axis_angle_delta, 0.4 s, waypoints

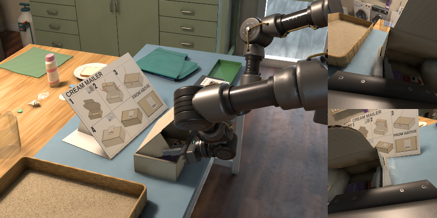R 583 -114 135, 91 6 -40, 6 -100 -2, 4. L 570 99 113, 94 9 -34, 10 -99 2, 3. Base. Camera 101 1126 982, 36 -77 -53, -91 -41 -1

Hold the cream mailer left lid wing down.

right position: -0.1 -0.1 -0.1; rotation: -0.65 -0.34 0.68 0.8; gripper: 1.6
left position: 0.1 -0.1 -0.1; rotation: 0.90 0.15 -0.40 0.6; gripper: 0.0
base: 0.0 0.0 0.0
